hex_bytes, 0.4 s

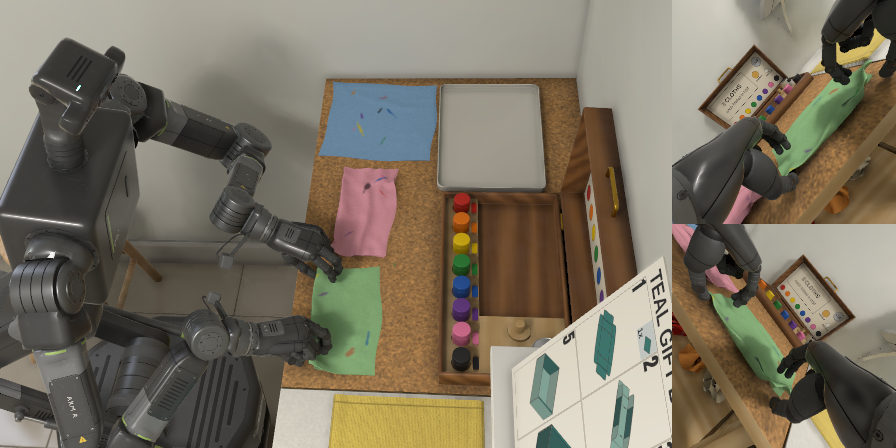R -164 1407 862, 40 92 -4, 87 -36 33, 36, tips 15 21 125, 24 72 125, 7 72 125, -10 40 66, -21 39 60. L -143 1407 1045, 40 92 -3, -85 38 37, 36, tips 15 -21 124, 23 -72 126, 6 -72 126, -10 -40 66, -21 -39 60. Base. Camera 1433, -6 77 64, 100 8 0

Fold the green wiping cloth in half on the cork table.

80A7ED7EA82A819803A1B8008008008008008008008008008008008008008008008088167E87C68187FEA11800800800800800800800800800800800800800800800800800800
